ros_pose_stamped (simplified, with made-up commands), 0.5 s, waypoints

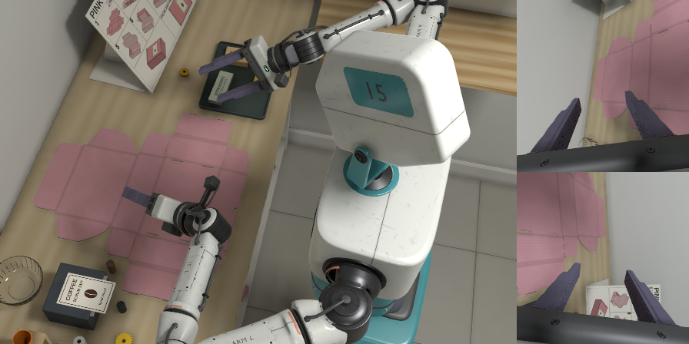R 491 -304 1048, 82 27 -51, 56 -16 81, 77. L 534 40 1029, 77 -34 -54, -64 -30 -71, 76. Base. Camera 83 718 2399, 14 -51 -85, -95 -30 2
right_pose: {position: {x: 0.4910, y: -0.3045, z: 1.0482}, orientation: {x: 0.619, y: 0.609, z: 0.444, w: 0.219}}
right_gripper: {position: 0.0765}
left_pose: {position: {x: 0.5345, y: 0.0397, z: 1.0288}, orientation: {x: -0.664, y: 0.575, z: -0.457, w: 0.138}}
left_gripper: {position: 0.0762}
base: {forward: 0.0000, left: 0.0000, turn_left: 0.000}

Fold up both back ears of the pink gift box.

right_pose: {position: {x: 0.5288, y: -0.2967, z: 1.0127}, orientation: {x: 0.846, y: 0.424, z: 0.306, w: 0.105}}
left_pose: {position: {x: 0.5484, y: 0.0586, z: 1.0057}, orientation: {x: -0.878, y: 0.360, z: -0.292, w: 0.121}}
